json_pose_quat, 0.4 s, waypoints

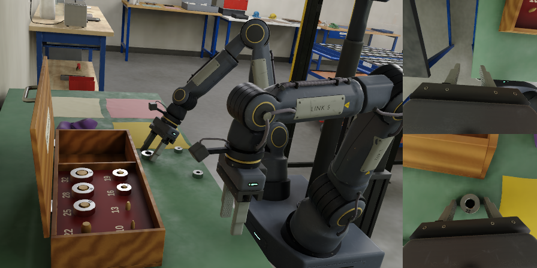R 439 -306 16, 52 14 -85, 26 -97 0, 65. L 417 356 192, 1 0 -100, -1 -100 0, 46. Base. Camera 715 956 616, -32 -88 -37, -95 29 12
{"right": {"position": [0.439, -0.306, 0.016], "rotation": [0.036, -0.952, -0.125, -0.275], "gripper": 0.065}, "left": {"position": [0.417, 0.356, 0.192], "rotation": [0.001, 1.000, -0.004, 0.003], "gripper": 0.046}, "base": [0.000, 0.000, 0.000]}

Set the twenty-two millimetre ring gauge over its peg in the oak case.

{"right": {"position": [0.438, -0.306, 0.015], "gripper": 0.037}}
